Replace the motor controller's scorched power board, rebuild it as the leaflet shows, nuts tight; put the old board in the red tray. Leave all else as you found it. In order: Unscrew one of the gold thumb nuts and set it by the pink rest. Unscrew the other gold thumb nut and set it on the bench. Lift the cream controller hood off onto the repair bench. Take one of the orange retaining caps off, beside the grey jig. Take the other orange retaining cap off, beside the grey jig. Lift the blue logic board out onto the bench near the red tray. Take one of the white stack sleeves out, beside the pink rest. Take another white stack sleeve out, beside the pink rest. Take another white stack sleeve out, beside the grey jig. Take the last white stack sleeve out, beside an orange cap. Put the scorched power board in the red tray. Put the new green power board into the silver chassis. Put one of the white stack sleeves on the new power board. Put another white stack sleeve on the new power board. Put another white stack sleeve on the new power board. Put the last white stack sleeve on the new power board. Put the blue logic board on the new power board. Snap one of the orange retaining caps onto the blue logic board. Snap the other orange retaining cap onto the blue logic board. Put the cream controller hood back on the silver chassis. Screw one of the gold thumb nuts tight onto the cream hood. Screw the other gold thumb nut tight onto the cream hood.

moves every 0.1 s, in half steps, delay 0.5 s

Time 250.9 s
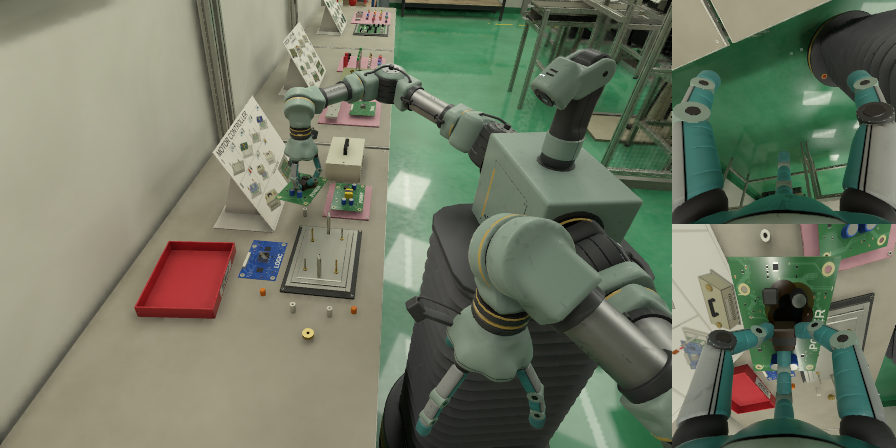C538 R478671521500600500562500422026t500479646i518511646m481511645e541608554 L547630328500600500492500600142t500582647i571459647m429459647e598601289

B511508577
B511508578
B511508576
B510507570
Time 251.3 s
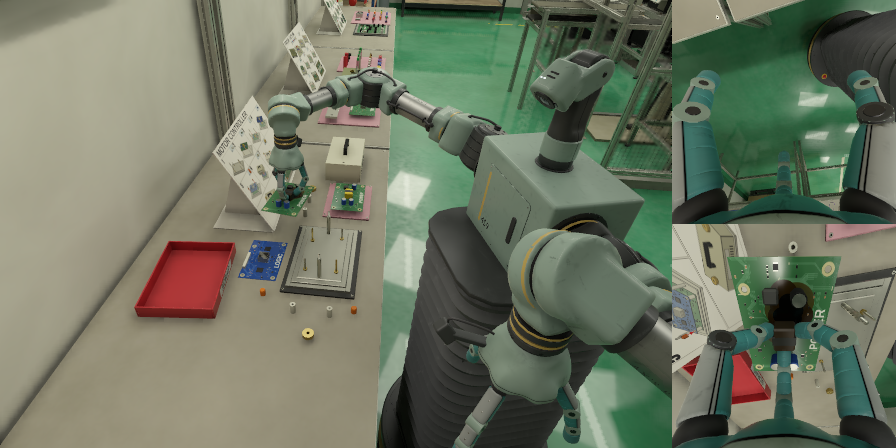C538 R467671504500600500571500429026t500479646i518511646m481511645e526608543 L557630320500600500482500598142t500582647i571459647m429459647e612601287

B509506561
R503496504500502500500 B507505550
B505503538
B503502523
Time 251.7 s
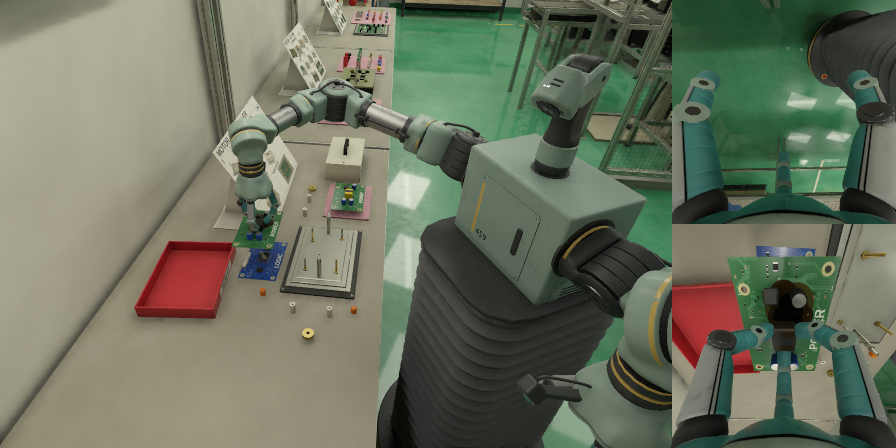C538 R451671467500600500584500446026t500479646i518511646m481511645e501608519 L578630306500600500461500592142t500582647i571459647m429459647e639601286

hold
hold
hold
R500498502
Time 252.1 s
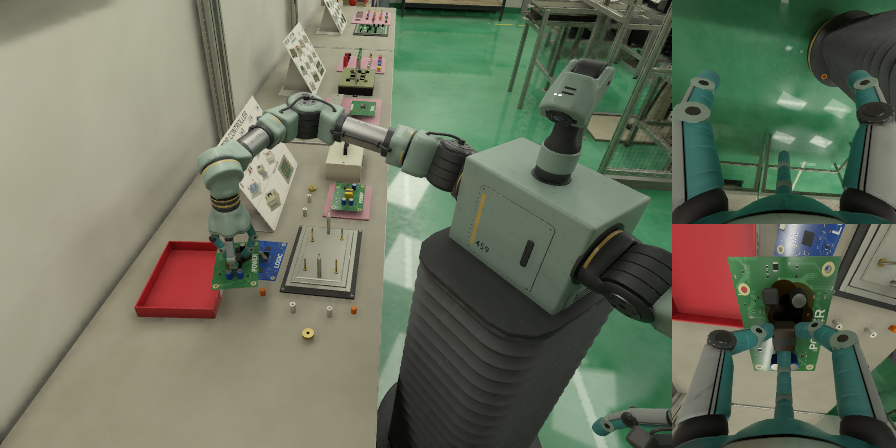C538 R444671434500600500592500462026t500479646i518511646m481511645e483608494 L598631299500600500445500584142t500582647i571459647m429459647e661601290

hold
hold
hold
hold
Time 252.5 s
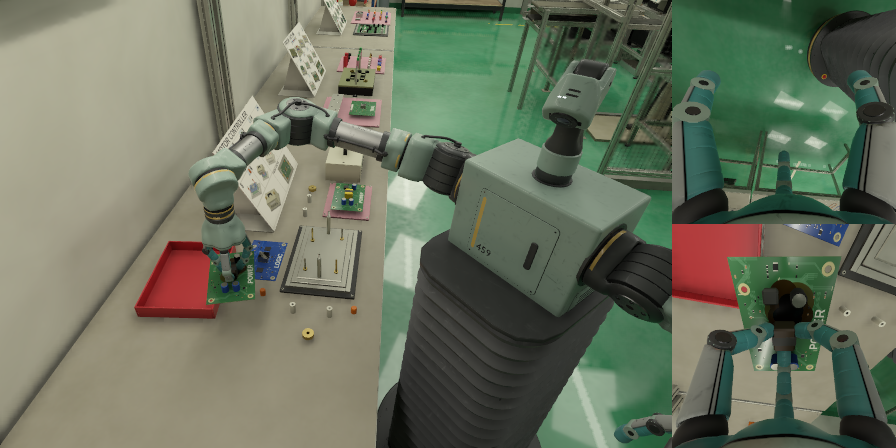C538 R444671427500600500594500465026t500479646i518511646m481511645e480608488 L603630298500600500442500581142t500582647i571459647m429459647e666601291

R490502512
R474510525
R451522547500504500500
R431532562500508500500
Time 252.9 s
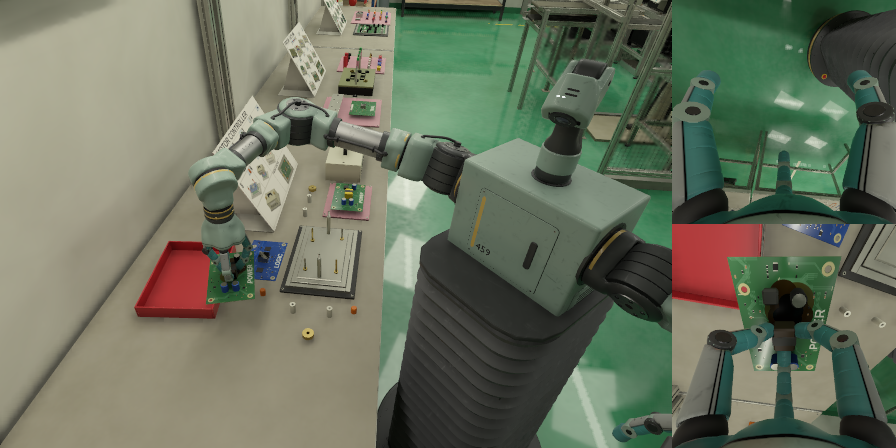C538 R444671427500600500594500465026t500479646i518511646m481511645e480608488 L602630298500600500442500581142t500582647i571459647m429459647e666601291

R417538575500512500500
R412542580500514500500
R408542580500514502500
R412546580500514502500
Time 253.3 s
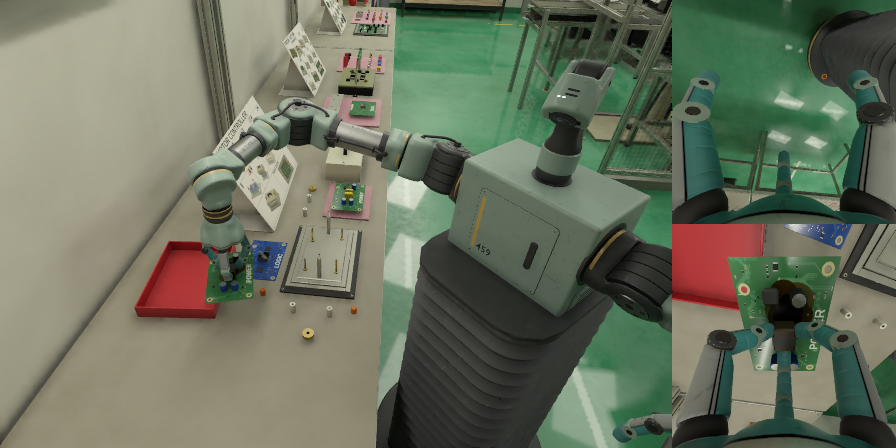C538 R442672429500600500594500465026t500479646i518511646m481511645e480608488 L603630298500600500442500581142t500582647i571459647m429459647e666601291

R420562570500512502500
R437578557500512502500
R462586537500510502500
R483580519500510502500i482487489m518490491
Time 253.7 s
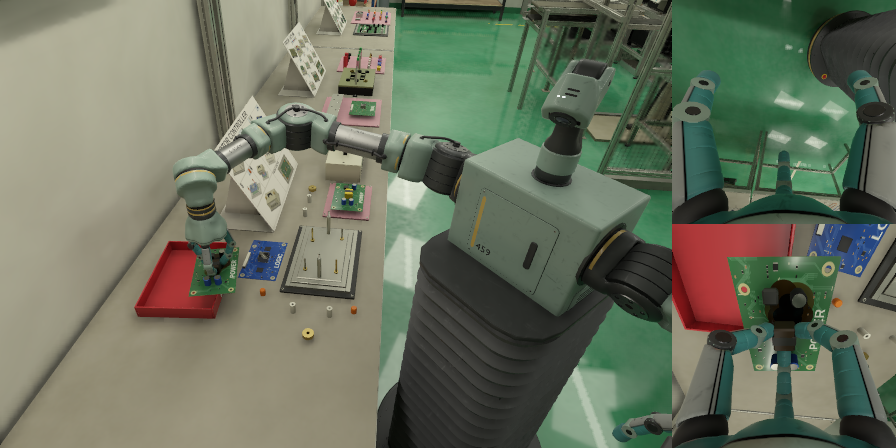C538 R429678440501600500591499459026t500479646i518511646m481511645e480612489 L602630298500600500442500581142t500582647i571459647m429459647e666601291

R497560507
R502538502
R504516499
R504504499
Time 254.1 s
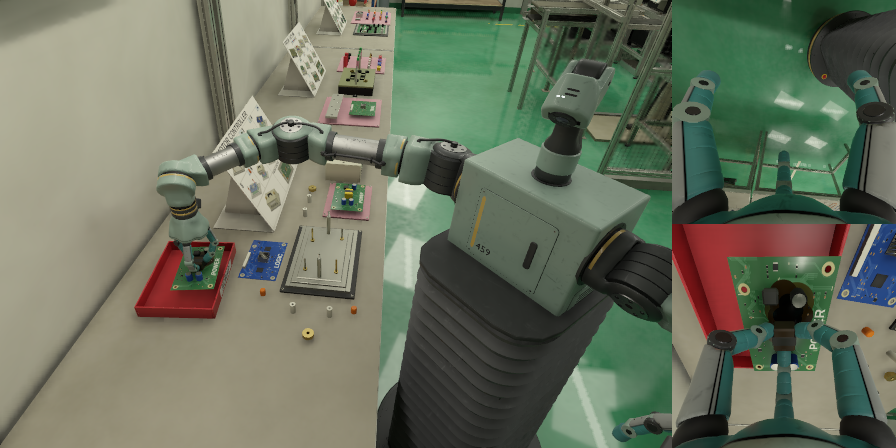C538 R415689452501600500588499453026t500479646i518511646m481511645e478619483 L602630298500600500442500581142t500582647i571459647m429459647e666601291

hold
hold
Rt500512495i486491493m513492494
Rt500504498i495497498m504497498
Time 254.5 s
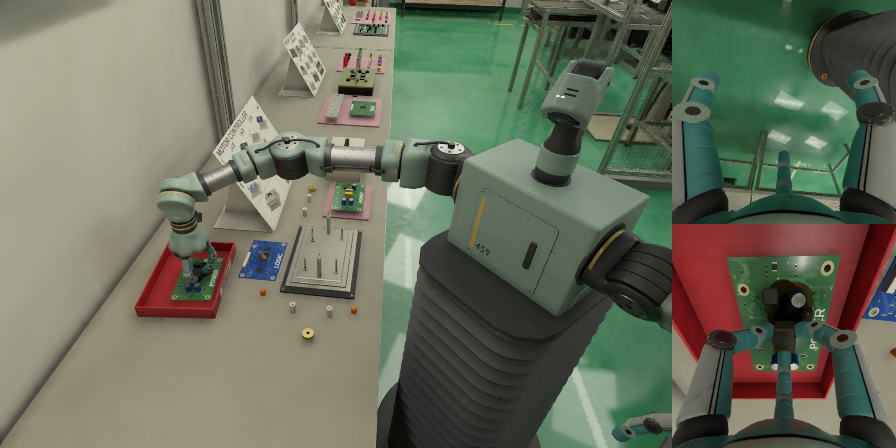C538 R412701454500600500586500449026t500479646i519510646m482511645e477626479 L602630298500600500442500581142t500582647i571459647m429459647e666601291

Rt500499500i501500500m499500500
Rt500498500i502501500m498501500
Rt500497500i502501500m497502500
Ri502501500
Rt500498500m499501500
Rt500498500i501501500m499500500
Ri501501500m499501500
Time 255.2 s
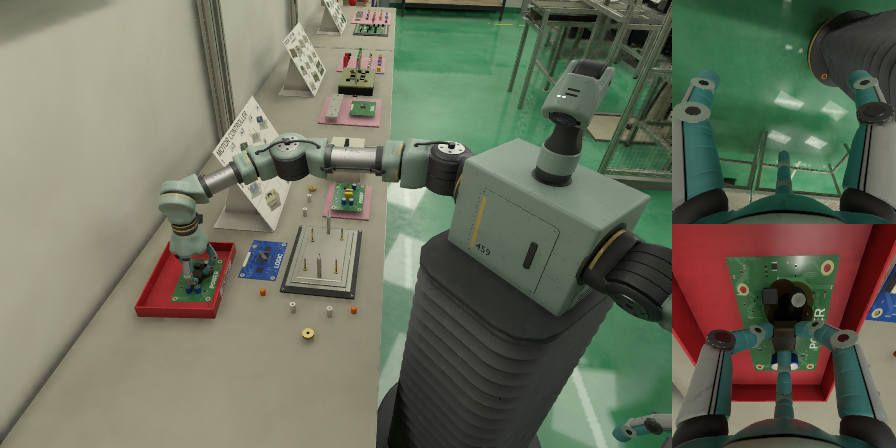C538 R412701454500600500586500449029t500478646i520511646m481511646e477627479 L602630298500600500442500581142t500582647i571459647m429459647e666601291

Ri501501500
Rt500499500m498501500
R502486500m499500500
R504472501m499500500
R511446502500496500500m499500500
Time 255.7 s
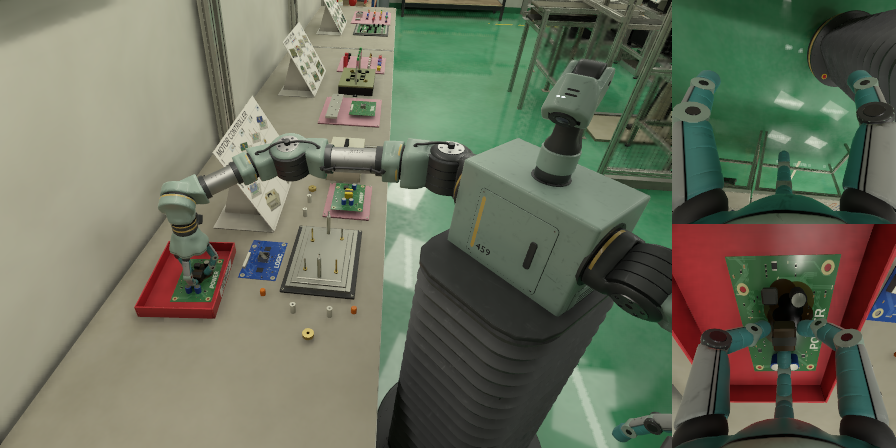C538 R412702454500600500586500449036t500474646i523513646m478513646e477627479 L602630298500600500442500581142t500582647i571459647m429459647e666601291

R521426507500490500500m500500501
R549420514500484500500
R579430523500478500500
R607446531500474500500
R619454535500472500500
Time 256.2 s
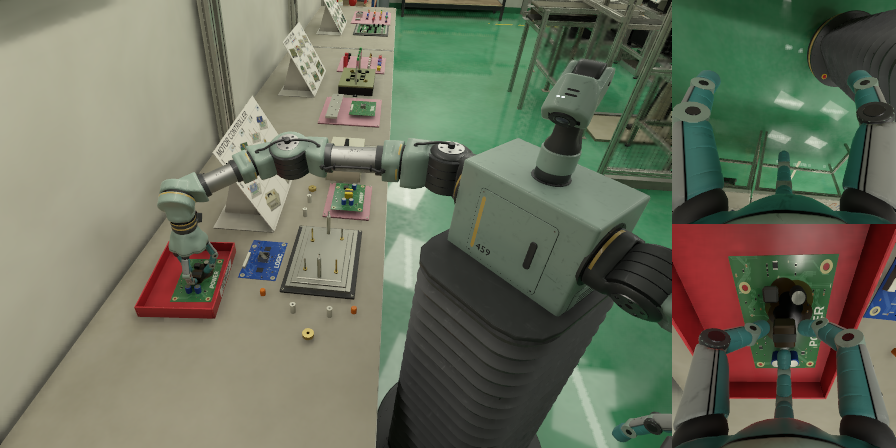C538 R412699454500600500586500449038t500473646i523513646m477514646e477626479 L602630298500600500442500581142t500582647i571459647m429459647e666601291

R624460536500472498500
R623462534500474498500
R604468529500478498500
R581476523500482498500
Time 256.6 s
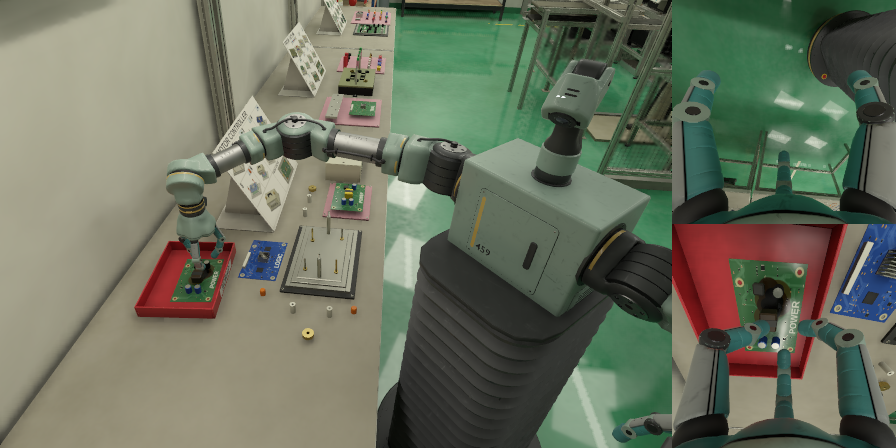C538 R421687456499600500590500457038t500473646i523513646m476514647e480619490 L602630298500600500442500581142t500582647i571459647m429459647e666601291

R549484514
hold
hold
hold
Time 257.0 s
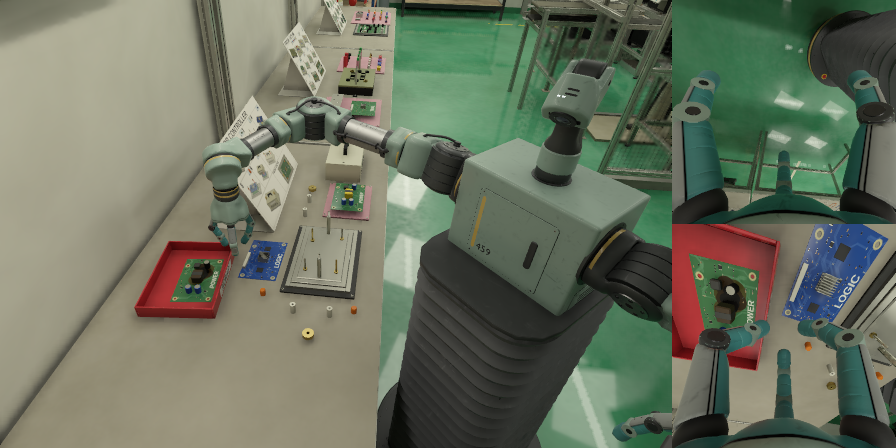C538 R441681462499600500596501472038t500473646i523513646m476514647e490616510 L603630298500600500442500581142t500582647i571459647m429459647e666601291

hold
hold
B500500498
B498499490
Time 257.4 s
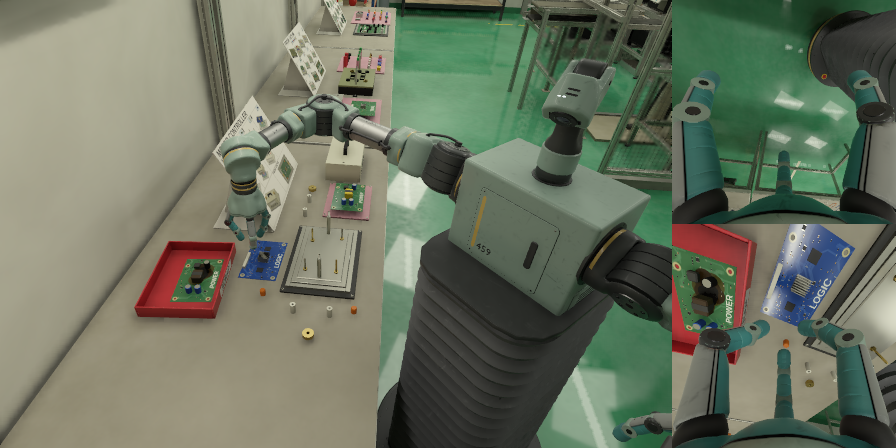C538 R449679464500600499598500478038t500473646i523513646m476514647e495617518 L602630298500600500442500581142t500582647i571459647m429459647e666601291

R502498502 B496498476
B494497461
B492496448
B490495437
B489494429
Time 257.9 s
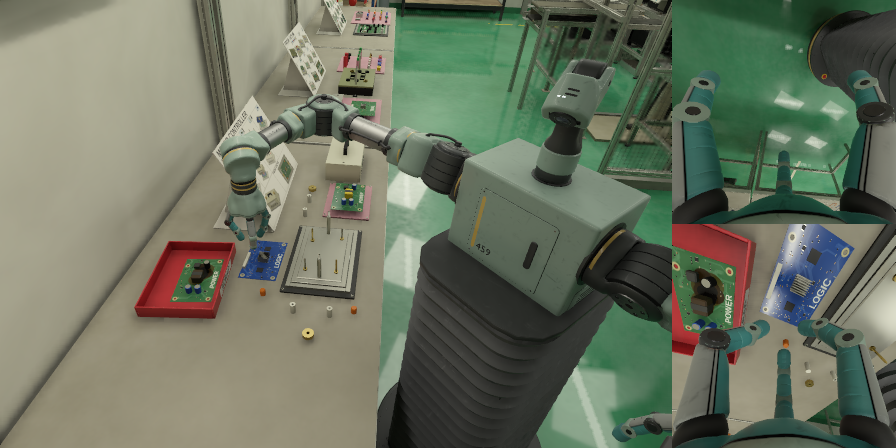C538 R449679465500600500598500478038t500473646i523513646m476514647e496617518 L602630298500600500442500582142t500582647i571459647m429459647e666601291

B489494423
B488494421
B488494422
B489495427
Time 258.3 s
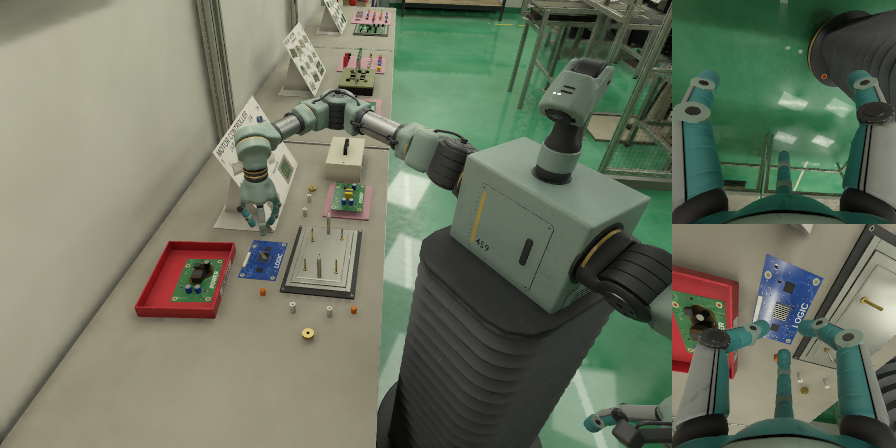C538 R455679482500600500595500468038t500473646i523513646m476514647e507617531 L591630301500600500450500587142t500582647i571459647m429459647e654601288

B490495434
B491496443
B493496455
B496498469
